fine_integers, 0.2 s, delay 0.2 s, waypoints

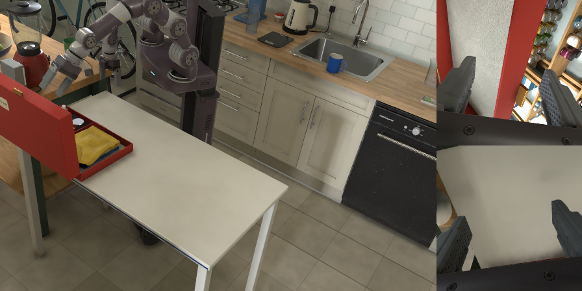R 299 -112 937, 0 0 -100, -43 90 0, 92. L 647 312 1172, 64 14 -75, 69 33 65, 73. Base. Camera 905 1857 2048, -45 -68 -58, -87 47 12
29950,-11235,93663,-6900,30624,26,9202,64673,31249,117153,14252,21236,6874,7338,0,0,0

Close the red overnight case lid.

29756,-11357,93682,-6788,30742,-26,9202,64676,31279,117162,14212,21225,6901,7338,0,-1,-3
